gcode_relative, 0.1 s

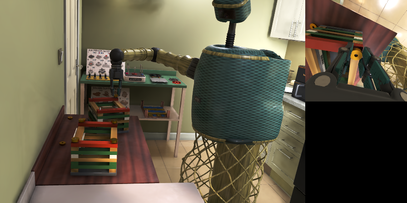R 532 -410 175, 3 18 -98, -99 12 -1, 25. Base. Camera 990 1166 626, -40 -87 -29, -92 39 9

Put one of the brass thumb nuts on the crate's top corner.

G91 G1 X0.0 Y0.0 Z-0.7 A0.0 B0.0 C0.0 S38.2
